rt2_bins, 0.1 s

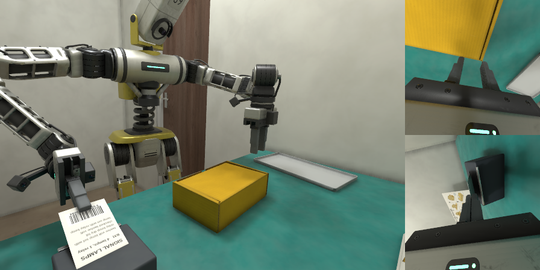R 501 -332 910, 94 10 -31, -31 -3 -95, 0. L 532 128 961, 0 0 -100, -18 98 0, 35. Base. Camera 906 -374 1129, -77 60 -22, 61 79 3

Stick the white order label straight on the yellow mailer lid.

0 123 128 141 128 128 128 255 128 128 128 128 128 128 173 128 128 128
